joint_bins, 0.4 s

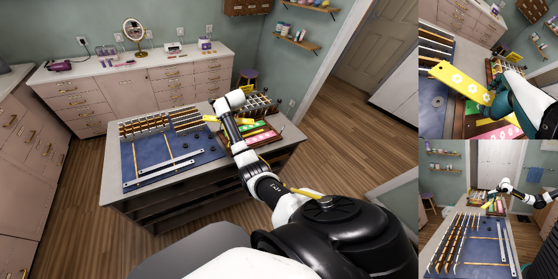R joints 33 17 79 -2 -79 27, 590 -409 132, 2 -1 -100, 84 -53 2, 24, tips 15 20 124, 15 74 125, 6 45 63, -10 43 55, -22 42 51. Torso joints 433. Base. Head -26 48. Camera 64 -39 674, 60 -29 -75, -44 -90 0

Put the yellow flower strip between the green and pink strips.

120 144 137 153 130 114 25 128 128 128 128 128 128 128 128 128 128 128 128 128 128 128 128 128 128 128 128 128
